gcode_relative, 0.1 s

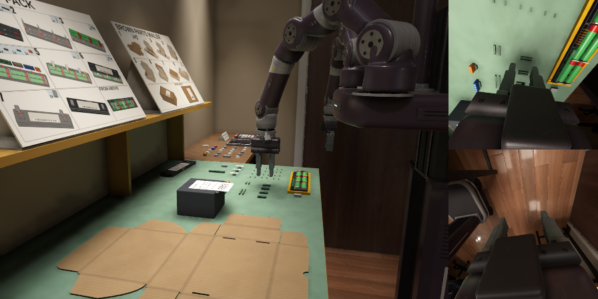R 115 -643 54, 0 -1 -100, 2 -100 1, 72. L 357 -125 53, -1 0 -100, -100 1 1, 33. Base. Camera 225 1053 384, 23 -95 -21, -97 -23 1

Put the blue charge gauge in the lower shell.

T2 G91 G1 X16.9 Y14.2 Z-0.3
